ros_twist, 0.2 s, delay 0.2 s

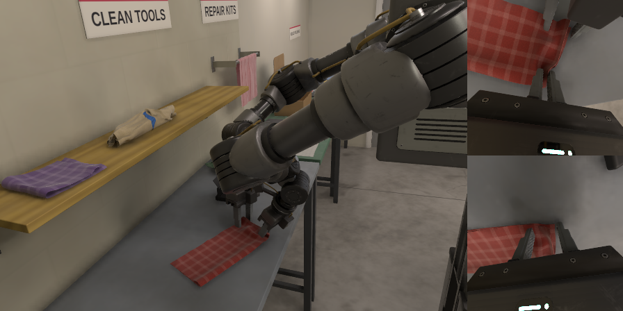R 510 -114 14, 3 6 -100, -35 -94 -7, 42. L 425 -71 17, 49 -13 -86, -33 -94 -5, 10. Base. Camera 128 759 637, 38 -84 -38, -92 -39 -8

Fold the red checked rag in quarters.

right_twist: {linear: {x: 0.002, y: 0.009, z: 0.004}, angular: {x: 0.01, y: -0.01, z: 0.00}}
right_gripper: {position: 0.029}
left_twist: {linear: {x: 0.000, y: 0.000, z: 0.000}, angular: {x: 0.00, y: 0.00, z: 0.00}}
left_gripper: {position: 0.006}
cmd_vel: {linear: {x: 0.000, y: 0.000}, angular: {z: 0.00}}
